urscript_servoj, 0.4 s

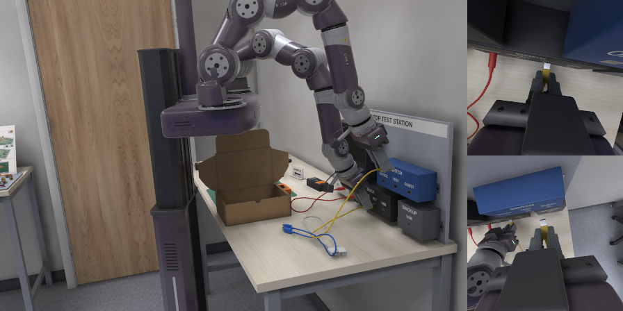R joints -2 32 40 97 -29 -18 12, 491 -143 224, 44 16 -89, 34 -94 -1, 14. L joints -34 71 31 68 72 -23 -21, 473 14 56, 43 16 -89, 34 -94 0, 14. Torso joints 908. Base. Camera 219 -1294 540, -12 97 -22, 99 11 -7
servoj([-0.0313, 0.5631, 0.6900, 1.6947, -0.5133, -0.3070, 0.2175]) # right
rq_move(218) # right
servoj([-0.5881, 1.2399, 0.5441, 1.1868, 1.2630, -0.4043, -0.3602]) # left
rq_move(218) # left
set_torso([0.908])
set_base([0.000, 0.000, 0.0000])

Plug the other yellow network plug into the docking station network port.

servoj([-0.0349, 0.5728, 0.6824, 1.6869, -0.5182, -0.2988, 0.2260]) # right
rq_move(255) # right
servoj([-0.5617, 1.2669, 0.5109, 1.1704, 1.2758, -0.3982, -0.4016]) # left
rq_move(251) # left
set_base([0.000, 0.000, -0.0005])
